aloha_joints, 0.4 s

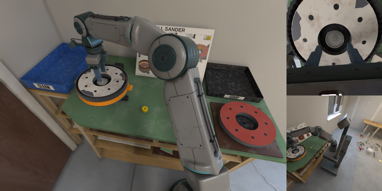R joints -24 40 40 66 -24 82 -35, 480 428 169, 0 0 -100, 100 9 0, 60. Torso joints 433. Base. Head 8 48. Camera 1 162 592, 66 9 -75, 14 -99 0
[-0.416, 0.696, 0.700, 1.153, -0.426, 1.433, -0.608, 0.54, 0.433, 0.000, 0.000, 0.000, 0.140, 0.844]

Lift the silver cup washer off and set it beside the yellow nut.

[-0.412, 0.719, 0.731, 1.143, -0.457, 1.430, -0.589, 0.54, 0.432, 0.000, 0.000, 0.000, 0.140, 0.844]
